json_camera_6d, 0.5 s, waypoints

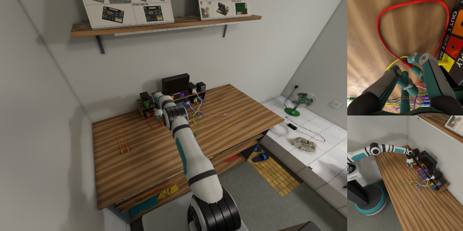R -100 29 1143, 8 64 76, 55 -66 51, 35, tips 0 28 100, 21 -7 147, 14 20 146, -14 19 146, -21 -7 147. Base. Camera 835, 0 -73 -68
{"arm": {"position": [-0.100, 0.029, 1.143], "rotation": [-0.831, -0.381, 0.406, 0.551, -0.664, 0.505], "gripper": 0.035, "thumb": [0.000, 0.028, 0.100], "index": [0.021, -0.007, 0.147], "middle": [0.014, 0.020, 0.146], "ring": [-0.014, 0.019, 0.146], "little": [-0.021, -0.007, 0.147]}, "base": [0.000, 0.000, 0.000]}

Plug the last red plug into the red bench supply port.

{"arm": {"position": [-0.100, 0.043, 1.152], "rotation": [-0.869, -0.350, 0.349, 0.493, -0.666, 0.560], "gripper": 0.035, "thumb": [0.000, 0.028, 0.100], "index": [0.022, -0.007, 0.147], "middle": [0.014, 0.020, 0.146], "ring": [-0.014, 0.018, 0.146], "little": [-0.021, -0.007, 0.146]}, "base": [0.000, 0.000, 0.000]}
